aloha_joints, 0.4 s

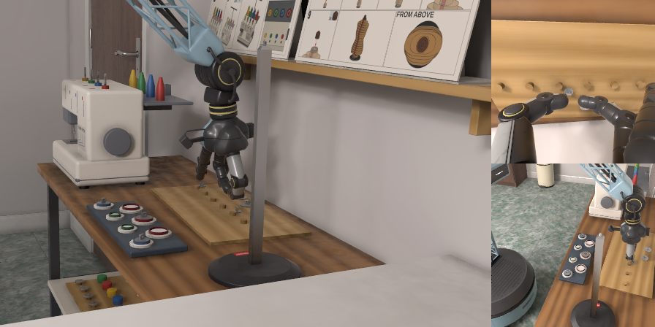R joints 6 64 17 71 -18 39 -79, 924 64 49, 14 7 -99, -6 100 6, 15, tips 0 -20 157, 30 124 157, 0 18 160, -30 124 157. Torso joints 504. Camera 507 -1286 418, 31 93 -21, 95 -31 4
[0.113, 1.110, 0.302, 1.243, -0.323, 0.687, -1.385, 0.10, 0.000, -0.020, 0.157, 0.030, 0.124, 0.157, 0.000, 0.018, 0.160, -0.030, 0.124, 0.157, 0.504]

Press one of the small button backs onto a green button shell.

[0.115, 1.126, 0.305, 1.208, -0.328, 0.687, -1.401, 0.10, 0.000, -0.020, 0.158, 0.030, 0.124, 0.157, 0.000, 0.018, 0.160, -0.030, 0.124, 0.157, 0.504]
